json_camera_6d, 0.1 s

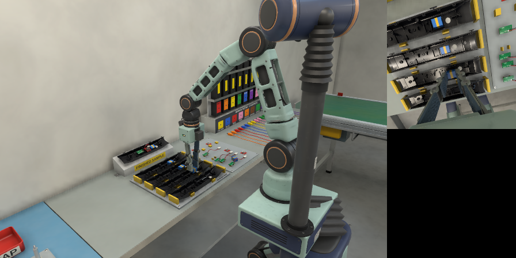R -2 152 1208, 3 93 37, 67 -29 68, 25. Base. Camera 1448, -3 -93 -37
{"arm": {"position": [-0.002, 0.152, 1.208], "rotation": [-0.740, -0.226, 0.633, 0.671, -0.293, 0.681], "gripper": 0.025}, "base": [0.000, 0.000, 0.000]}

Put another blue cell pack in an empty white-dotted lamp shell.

{"arm": {"position": [-0.001, 0.163, 1.212], "rotation": [-0.740, -0.225, 0.634, 0.672, -0.292, 0.681], "gripper": 0.015}, "base": [0.000, 0.000, 0.000]}
